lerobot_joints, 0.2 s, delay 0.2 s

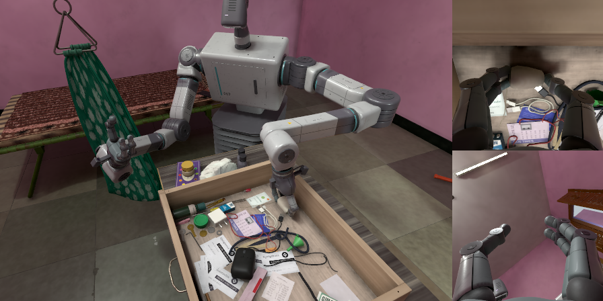R joints 57 -4 7 72 140 -66 84, 773 -109 308, 18 47 86, 36 79 -50, 56, tips 0 -37 146, 12 36 146, -12 36 147. L joints 105 59 -90 111 88 -97 -85, 602 330 30, -12 12 -99, 72 69 0, 52, tips 0 35 145, 12 -34 146, -12 -34 147. Torso joints 107. Camera 1211 411 673, -74 -34 -58, -41 91 -3
{"right_j1.pos": 56.8, "right_j2.pos": -3.7, "right_j3.pos": 7.2, "right_j4.pos": 72.3, "right_j5.pos": 140.1, "right_j6.pos": -66.2, "right_j7.pos": 84.0, "right_grip.pos": 44, "right_thumb_x.pos": 0.0, "right_thumb_y.pos": -37.3, "right_thumb_z.pos": 145.8, "right_index_x.pos": 11.5, "right_index_y.pos": 35.6, "right_index_z.pos": 146.3, "right_middle_x.pos": -11.5, "right_middle_y.pos": 35.8, "right_middle_z.pos": 146.7, "left_j1.pos": 105.0, "left_j2.pos": 59.2, "left_j3.pos": -89.8, "left_j4.pos": 111.0, "left_j5.pos": 87.6, "left_j6.pos": -97.3, "left_j7.pos": -84.5, "left_grip.pos": 41, "left_thumb_x.pos": 0.0, "left_thumb_y.pos": 35.0, "left_thumb_z.pos": 145.3, "left_index_x.pos": 11.5, "left_index_y.pos": -34.2, "left_index_z.pos": 146.5, "left_middle_x.pos": -11.5, "left_middle_y.pos": -34.1, "left_middle_z.pos": 146.5, "t1.pos": 106.7}

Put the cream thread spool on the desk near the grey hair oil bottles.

{"right_j1.pos": 56.8, "right_j2.pos": -3.7, "right_j3.pos": 7.2, "right_j4.pos": 72.3, "right_j5.pos": 140.2, "right_j6.pos": -66.2, "right_j7.pos": 84.0, "right_grip.pos": 45, "right_thumb_x.pos": 0.0, "right_thumb_y.pos": -37.3, "right_thumb_z.pos": 145.8, "right_index_x.pos": 11.5, "right_index_y.pos": 35.9, "right_index_z.pos": 146.3, "right_middle_x.pos": -11.5, "right_middle_y.pos": 36.7, "right_middle_z.pos": 146.7, "left_j1.pos": 105.7, "left_j2.pos": 59.1, "left_j3.pos": -89.0, "left_j4.pos": 111.1, "left_j5.pos": 88.5, "left_j6.pos": -98.4, "left_j7.pos": -84.5, "left_grip.pos": 29, "left_thumb_x.pos": 0.0, "left_thumb_y.pos": 18.3, "left_thumb_z.pos": 141.5, "left_index_x.pos": 11.5, "left_index_y.pos": -21.6, "left_index_z.pos": 143.7, "left_middle_x.pos": -11.5, "left_middle_y.pos": -21.4, "left_middle_z.pos": 143.8, "t1.pos": 106.7}
